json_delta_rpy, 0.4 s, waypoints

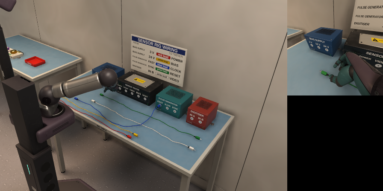R 575 70 68, -8 59 -81, 99 13 0, 14, tips 15 26 124, 15 67 125, 6 43 74, -10 41 66, -21 39 59. Base. Camera -628 -1135 1077, 69 49 -53, 60 -80 3

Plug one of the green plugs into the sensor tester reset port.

{"arm": {"position": {"x": -5.6, "y": 44.1, "z": -54.2}, "rotation": {"roll": -0.4, "pitch": -0.3, "yaw": 3.4}, "thumb": {"thumb_x": 0.2, "thumb_y": 0.1, "thumb_z": 0.0}, "index": {"index_x": -0.2, "index_y": -0.5, "index_z": -0.1}, "middle": {"middle_x": -0.2, "middle_y": 0.2, "middle_z": 0.4}, "ring": {"ring_x": -0.1, "ring_y": 0.0, "ring_z": -0.6}, "little": {"little_x": 0.4, "little_y": 0.1, "little_z": 0.1}}, "base": {"forward": 0.2, "left": 0.1, "turn_left": 0.0}}
